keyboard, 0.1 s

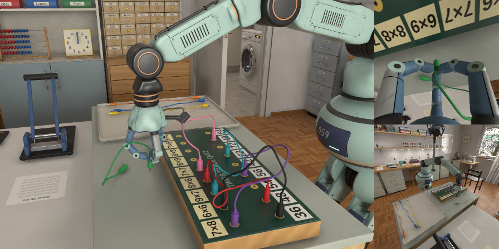R -96 378 715, 0 100 1, -50 0 -86, 9, tips 0 -14 132, 11 6 131, -9 5 131. Base. Camera 436, 0 37 93, 100 0 0

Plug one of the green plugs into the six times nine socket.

> a2 r19 s1 x8
